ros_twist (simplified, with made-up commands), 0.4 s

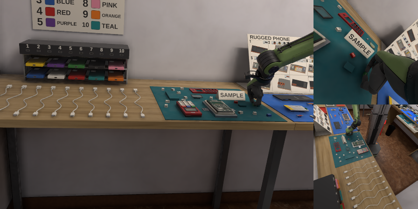R 194 -513 4, -21 -2 -98, 14 -99 -1, 3, tips 18 33 107, 18 59 108, 6 44 68, -10 40 59. Base. Camera 564 665 355, 3 -95 -31, -100 -5 7

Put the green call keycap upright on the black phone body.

twist: {linear: {x: 0.005, y: 0.036, z: 0.026}, angular: {x: 0.10, y: -0.04, z: 0.57}}
gripper: {position: 0.000}
thumb: {thumb_x: 0.000, thumb_y: 0.000, thumb_z: 0.000}
index: {index_x: 0.000, index_y: 0.000, index_z: 0.000}
middle: {middle_x: 0.000, middle_y: 0.003, middle_z: -0.006}
ring: {ring_x: 0.000, ring_y: 0.002, ring_z: -0.001}
cmd_vel: {linear: {x: 0.000, y: 0.000}, angular: {z: 0.000}}
